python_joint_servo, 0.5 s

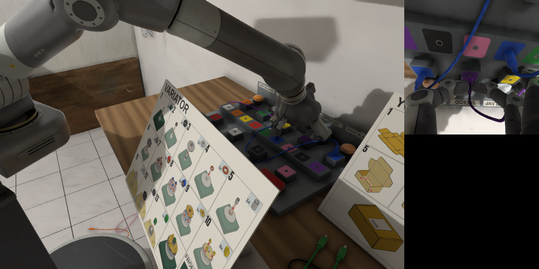R joints 79 56 33 74 -17 37 -138, 533 -628 927, 50 -17 -85, 35 94 2, 3, tips 0 -17 160, 30 95 176, 0 9 163, -30 95 176. Torso joints 755. Base. Camera -184 -755 1384, 69 47 -56, 54 -84 -4
arm.servo_j([1.381, 0.970, 0.569, 1.287, -0.296, 0.649, -2.412])
arm.gripper.move(0.003)
arm.move_thumb(0.000, -0.017, 0.160)
arm.move_index(0.030, 0.095, 0.176)
arm.move_middle(0.000, 0.009, 0.163)
arm.move_ring(-0.030, 0.095, 0.176)
torso.move(0.755)
base.move(0.000, 0.000, 0.000)

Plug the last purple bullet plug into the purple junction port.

arm.servo_j([1.372, 0.990, 0.563, 1.273, -0.301, 0.650, -2.414])
arm.gripper.move(0.000)
arm.move_thumb(0.000, 0.010, 0.140)
arm.move_index(0.030, 0.094, 0.176)
arm.move_middle(0.000, -0.031, 0.127)
arm.move_ring(-0.030, 0.094, 0.176)
